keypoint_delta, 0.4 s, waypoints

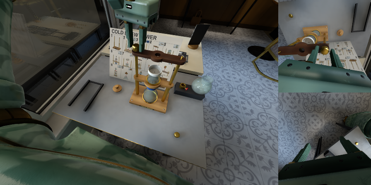R 534 233 91, 0 100 -2, -75 -1 -66, 98. L -10 179 315, 0 100 0, -81 0 59, 38. Base. Head 22 57. Camera 510, 0 84 55, 100 0 0

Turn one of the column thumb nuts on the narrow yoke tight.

R500500500 L499499500492500453511500548 B500500500
